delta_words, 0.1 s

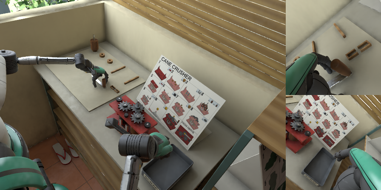R 77 583 338, -1 100 0, 65 0 76, 96, tips 15 -12 123, 23 106 124, 6 106 125, -10 40 66, -21 39 60. L -185 823 959, 2 100 0, -73 1 -69, 54, tips 15 -9 124, 24 -76 125, 6 -79 125, -10 -40 66, -22 -39 59. Base. Camera 846, 6 68 73, 100 -9 0

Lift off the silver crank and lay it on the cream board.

R away 1t500500500i500500500m500500500r500500500l500500500 L down 2 near 1 tipaway 0 close 7t500494500i500500500m500503500r500500501l500500500 B500500500
